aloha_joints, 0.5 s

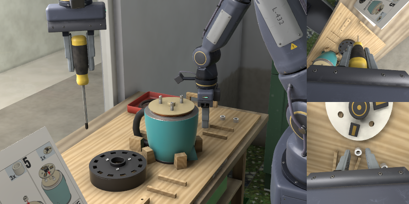R joints -17 53 -30 101 7 30 -28, 470 -221 34, -1 0 -100, 34 -94 0, 36. L joints -23 31 -46 61 3 90 107, 519 335 379, -1 0 -100, 82 57 -1, 29. Torso joints 580. Base. Camera -36 1041 652, 45 -81 -38, -88 -48 -2
[-0.395, 0.543, -0.811, 1.072, 0.044, 1.570, 1.864, 0.26, -0.297, 0.923, -0.528, 1.768, 0.125, 0.516, -0.493, 0.33, 0.580, 0.000, 0.000, 0.000]

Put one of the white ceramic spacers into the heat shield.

[-0.395, 0.543, -0.811, 1.072, 0.044, 1.571, 1.864, 0.00, -0.286, 0.939, -0.521, 1.764, 0.128, 0.502, -0.495, 0.09, 0.580, 0.000, 0.000, 0.000]
